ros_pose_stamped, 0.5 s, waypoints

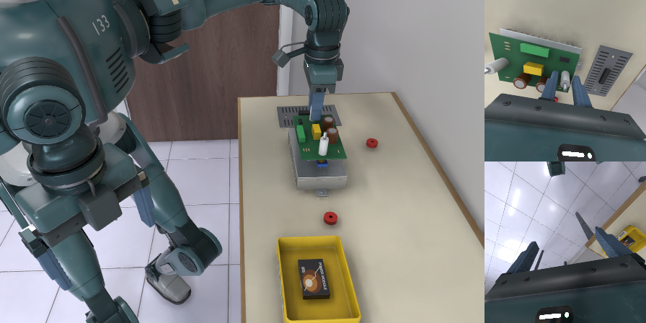R 391 -144 946, 0 0 -100, 0 100 0, 110. L 354 377 862, 0 0 -100, -68 73 0, 28. Base. Camera 710 -232 1325, -52 54 -66, 74 67 -3
right_pose: {position: {x: 0.3906, y: -0.1442, z: 0.9458}, orientation: {x: 0.000, y: 1.000, z: 0.002, w: 0.000}}
right_gripper: {position: 0.1100}
left_pose: {position: {x: 0.3544, y: 0.3767, z: 0.8620}, orientation: {x: -0.365, y: 0.931, z: -0.003, w: 0.000}}
left_gripper: {position: 0.0279}
base: {forward: 0.0000, left: 0.0000, turn_left: 0.000}

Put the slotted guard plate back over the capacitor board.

right_pose: {position: {x: 0.3899, y: -0.1439, z: 0.9464}, orientation: {x: 0.000, y: 1.000, z: 0.002, w: 0.001}}
left_pose: {position: {x: 0.3551, y: 0.3766, z: 0.8859}, orientation: {x: -0.367, y: 0.930, z: -0.004, w: 0.000}}
base: {forward: -0.0003, left: -0.0001, turn_left: 0.000}
